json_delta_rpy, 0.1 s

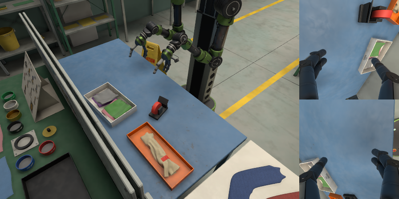R 468 -205 122, 34 1 -94, -92 19 -34, 109, tips 0 -64 146, 12 62 147, -12 63 147. L 499 114 178, 44 -5 -90, 88 22 42, 111, tips 0 65 146, 12 -63 147, -12 -63 147. Base. Camera 1140 888 944, -40 -57 -72, -80 60 -3

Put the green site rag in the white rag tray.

{"done": true}
